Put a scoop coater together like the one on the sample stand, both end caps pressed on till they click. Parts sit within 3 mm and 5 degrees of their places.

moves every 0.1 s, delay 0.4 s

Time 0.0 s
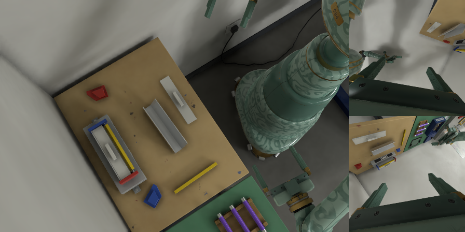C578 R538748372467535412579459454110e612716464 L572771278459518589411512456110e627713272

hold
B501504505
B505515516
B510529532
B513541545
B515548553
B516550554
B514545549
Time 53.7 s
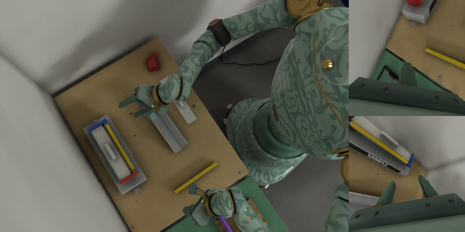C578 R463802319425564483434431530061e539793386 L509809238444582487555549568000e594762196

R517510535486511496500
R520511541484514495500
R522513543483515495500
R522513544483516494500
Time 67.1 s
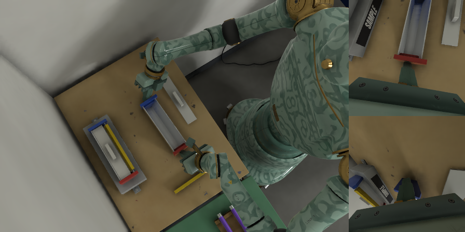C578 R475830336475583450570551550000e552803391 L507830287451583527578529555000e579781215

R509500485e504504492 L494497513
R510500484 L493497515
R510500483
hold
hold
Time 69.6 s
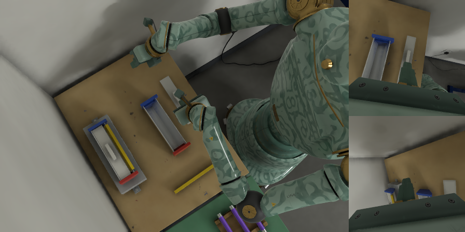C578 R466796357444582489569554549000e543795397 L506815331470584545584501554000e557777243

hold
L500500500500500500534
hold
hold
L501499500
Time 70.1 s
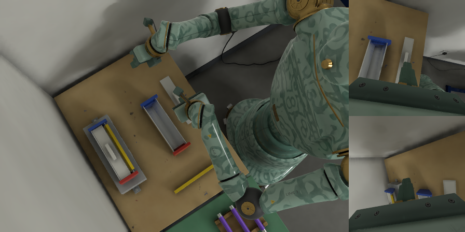C578 R466796357444582489569554549000e543795397 L506815333471584547585500553000e557777244

hold
hold
hold
L499509502
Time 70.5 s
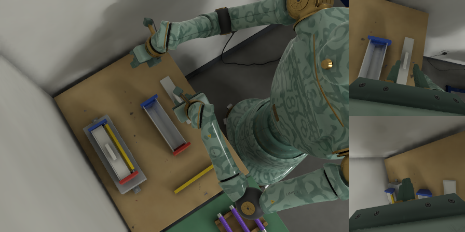C578 R466796357444582488569554549000e543795397 L506815333471584547585499553034e557777244

L497518505499500501500
L496523507
L496522508
L496520507
L496516507
L497512506
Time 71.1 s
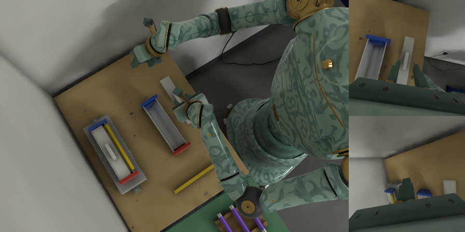C578 R467796357444582489569554549000e543795397 L505819334471584546585500553034e557779246

L497508504
L499504503
hold
hold
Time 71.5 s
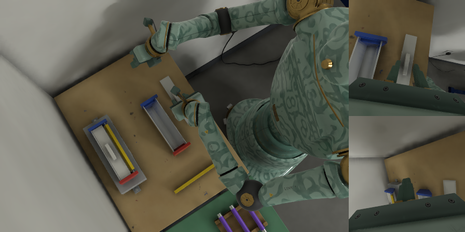C578 R466796357444582489569554549000e543795397 L504828337471584546585500553034e558782251

hold
L500499499500499500474
hold
hold
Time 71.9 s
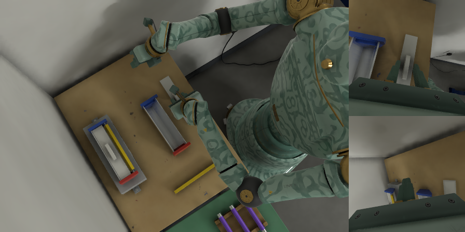C578 R466796357444582488569554549000e543795397 L503830338471584546585501553034e559783252

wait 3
L501493500
L500482499
L497471493
L493464484499500500500
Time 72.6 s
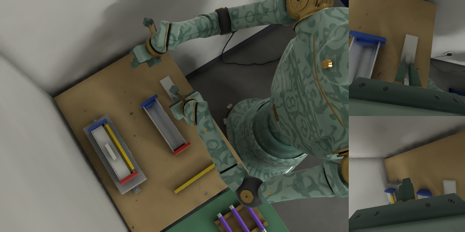C578 R466796357444582488569554549000e543795397 L503830338470584546584501554011e559783252

L488466475498500499500
L484476467498499498500
L483486464
L483494464499499499500
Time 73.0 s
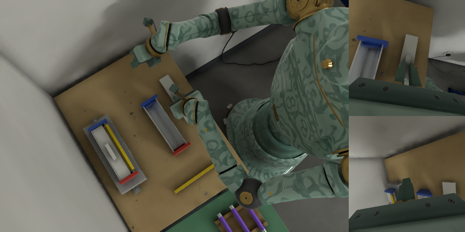C578 R466796357444582488569554549000e543795397 L502824337470584545584501554011e557780250

L485499467498499499500
L488502474
L492504482499499500500
L496507491
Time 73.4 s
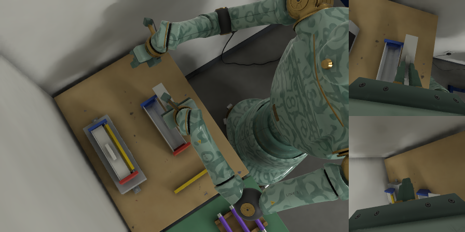C578 R466796357444582488569554549000e543795398 L497813326471585544584500555011e555773243

L499507497
hold
hold
hold
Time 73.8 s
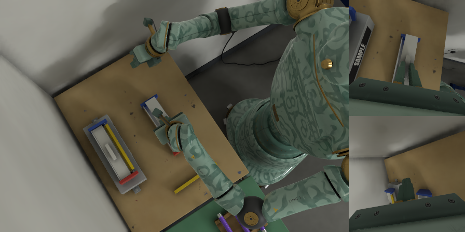C578 R466796357444582488569554549000e543795398 L491813313472586542583500556011e557772238

hold
hold
hold
hold
hold
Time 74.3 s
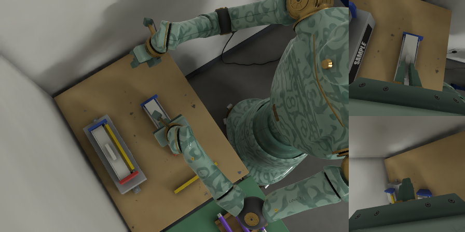C578 R466796357444582488569554549000e543795397 L491815312471586541583501556011e557773238

L500503500500500499500
L500506500
L500507500
L500506500
L500505501
L500504502
L500502502
L499501501
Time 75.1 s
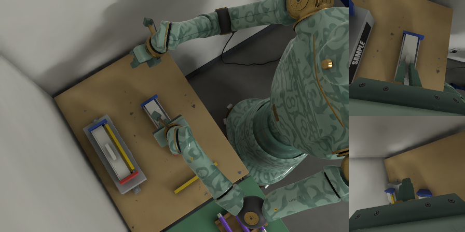C578 R466796357444582488569554549000e543795397 L490817312472587541583500556011e557773238

L500502500501500501500
L500503499503500502500
L500503499
L501503499502500501500
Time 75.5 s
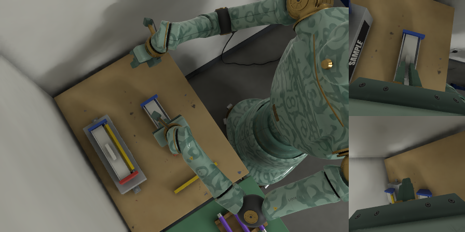C578 R466796357444582489569554549000e543795397 L490819312472587541583500556011e557774239

L500502499
L500502499501500501500
L500501499
hold
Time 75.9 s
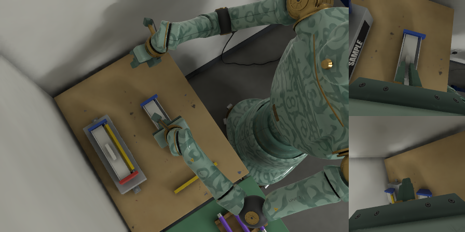C578 R466796357444582488569554549000e543795397 L490821312471585544583500556011e559776238

hold
L500500499500500499513
hold
hold
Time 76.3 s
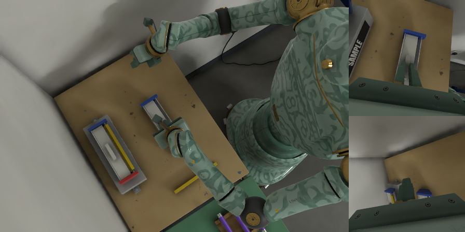C578 R467796357444582488569554549000e543795397 L490821312470584545583500556011e560777238

hold
L502492498499498500500
L505479494499496499500
L510476486498488496500
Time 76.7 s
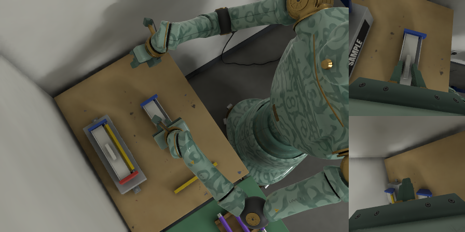C578 R466796357444582489569554549000e543795397 L490821312470584545583499556024e559777238

L518486476497477492500
L523496468496468489500
L526501465496465488500
L526502466496464489500
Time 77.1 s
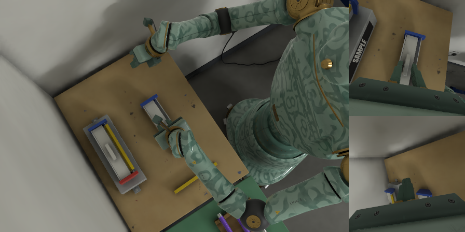C578 R466796357444582488569554549000e543795397 L491816310469585543580499560024e559775236

L526502466496464491500
L526502465496463494500
L525502465496463496500
L525501466496463498500
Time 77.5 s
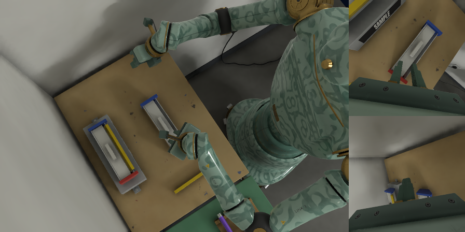C578 R466796357444582488569554549000e543795398 L500814297467591524545493589024e562770227

L524500468496465500500
L522501472496470501500
L518500476497474501500
L514500481498479501500
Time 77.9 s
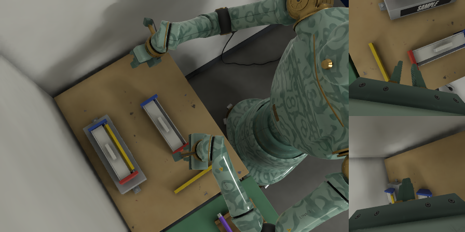C578 R466796357444582488569554549000e543795398 L511815282466594501492496600024e565766219

L510500487498486501500
L506500492498492500500
L503500497
hold
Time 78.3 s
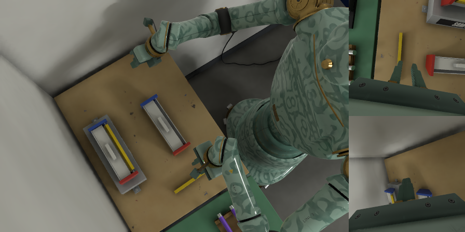C578 R467796357444582488569554549000e543795398 L519815272467593485455499590024e567762215

L501500500500500500500
hold
L501500500500500500510
hold
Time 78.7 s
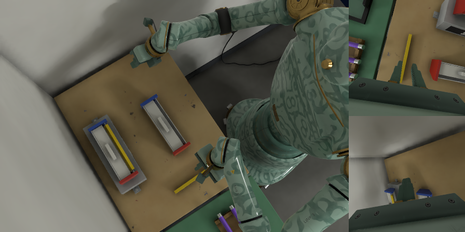C578 R466796357444582488569554549000e543795397 L522815269469593479443500582024e567760214

hold
L500499501
hold
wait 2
L499509498
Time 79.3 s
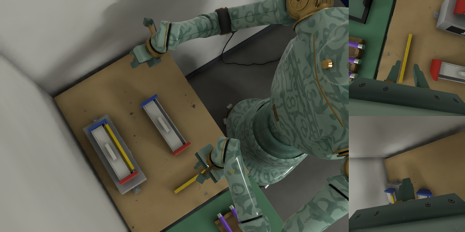C578 R466796357444582488569554549000e543795397 L522815269469593479443500582034e567760214

L498519496
L497524495
L496524495
L496521496
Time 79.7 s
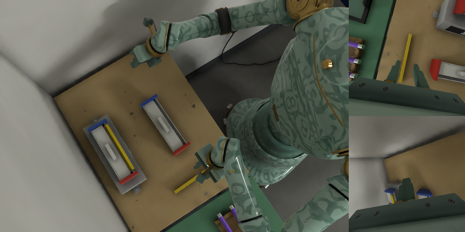C578 R466796357444582488569554549000e543795397 L522815269469593479443500582034e567760214

L496518497
L496513497
L497509498
L499504499
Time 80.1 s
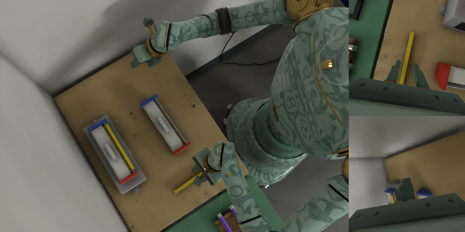C578 R466796357444582489569554549000e543795397 L520824267469593478443500582034e569766214

hold
hold
L500500500500499500473
hold
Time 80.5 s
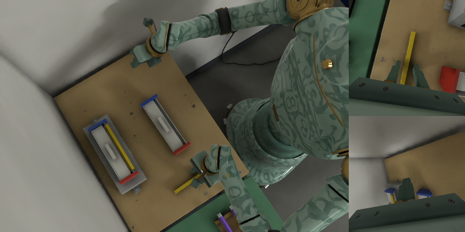C578 R466796357444582489569554549000e543795397 L518831265469593479443500582034e570769215

hold
hold
L501497501
L500486502500502500500
L498474505500505500500
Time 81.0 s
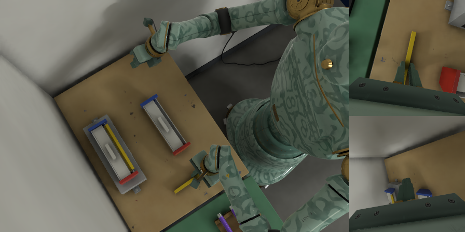C578 R466796357444582489569554549000e543795397 L518831265469593478443500582010e570770215

L494469516500514498500
L490471527500524496500
L487476535500530496500
L485480537500533496500
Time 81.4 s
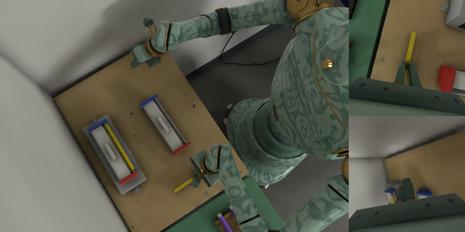C578 R466796357444582489569554549000e543795397 L518827266469593479444500583010e570769215

L485486538499534497500
L486492538500534499500
L486497538500534500500
L486499538500534502500
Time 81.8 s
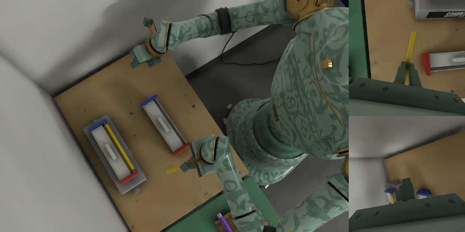C578 R466796357444582489569554549000e543795397 L514817276468594488471502596010e565763218

L486500538500534503500
L486501538500533505500
L487501536500531505500
L488501532500528505500
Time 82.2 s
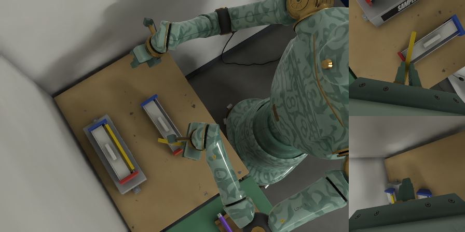C578 R466796357444582489569554549000e543795397 L507813294470595505527504596010e559764227

L490502526501524505500
L493503520501519504500
L496506512500511502500
L499509505500504501500
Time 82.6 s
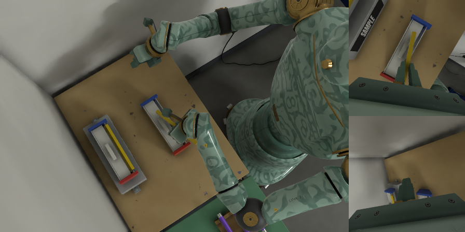C578 R466796357444582489569554549000e543795397 L501813308470594517564507577010e555767237

hold
L501502499
hold
hold
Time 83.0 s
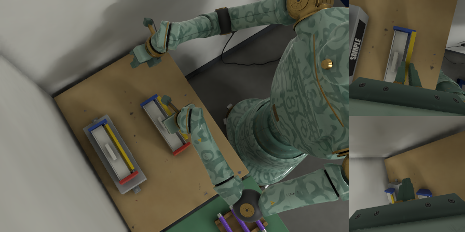C578 R466796357444582489569554549000e543795397 L498816317472592525582510556010e554769243

hold
hold
hold
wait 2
L499504500499500501500
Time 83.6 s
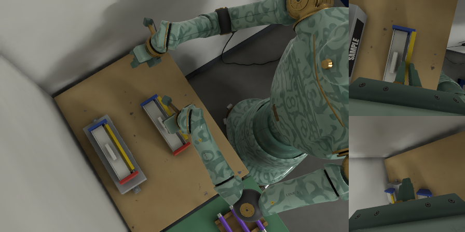C578 R466796357444582488569554549000e543795397 L498817317471592526582510556010e554770243

L497507500498500502500
L497508499
L497506498
L498504498
L499503499
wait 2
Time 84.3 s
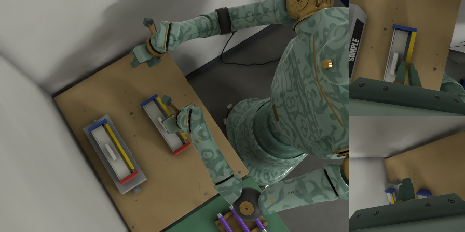C578 R466796357444582489569554549000e543795397 L497819317470592524582512556010e554771244

L501500500499500501500
L501501500
L502501501498500502500
L502501501497500504500
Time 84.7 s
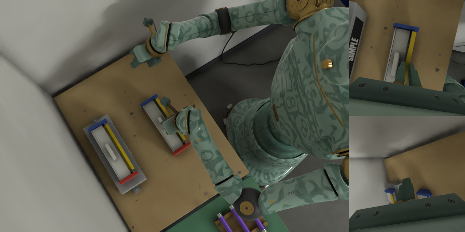C578 R466796357444582488569554549000e543795397 L496821316470592524582512556010e555772244

L501501500494500508500
L501502500492500512500
L500502500491500513500
L500503500491500513500
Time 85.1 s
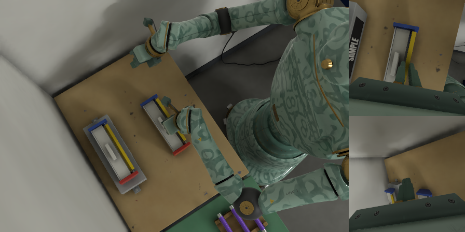C578 R466796357444582488569554549000e543795397 L496821316468592522582515555010e555772244

L500503500492500513500
L500502500493501511500
L500501500494501508500
L500501500496500505500
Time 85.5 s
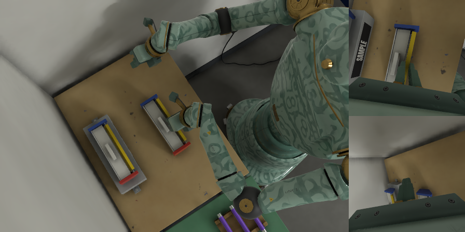C578 R467796357444582488569554549000e543795397 L496822316454588513578533553010e555773245

hold
hold
hold
hold
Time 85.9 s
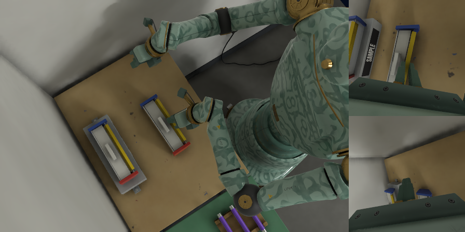C578 R466796357444582489569554549000e543795397 L496823316440580504571551548010e555775247

hold
L500501499
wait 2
R500499500500500500540 L500501499500500500515
R500499500500500500540
R500499500500500500540
R501500499500500500517
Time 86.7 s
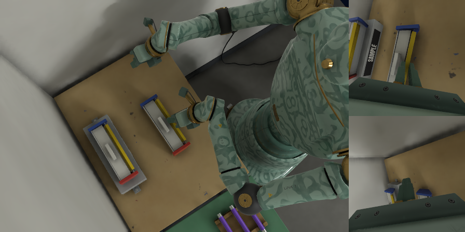C578 R467796357444582488569554549000e543795398 L496823316439579503570553547010e555776247

hold
hold
R500499500 L504492502
L510480505
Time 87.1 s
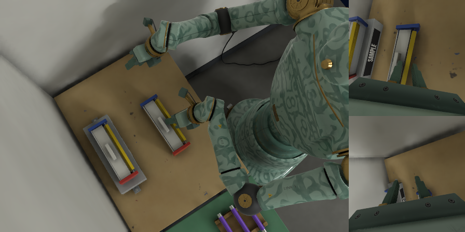C578 R466796357444582488569554549051e543795397 L496824316439579502570553547025e555776247

L515467505
L517459503
L516459500
L514464499
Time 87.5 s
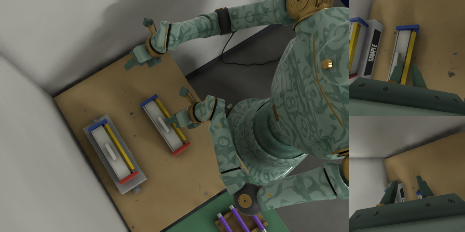C578 R466796357444582488569554549050e543795397 L497821317439579503570553548025e555776247

L510473499
L507480500
L505489500
L502495500
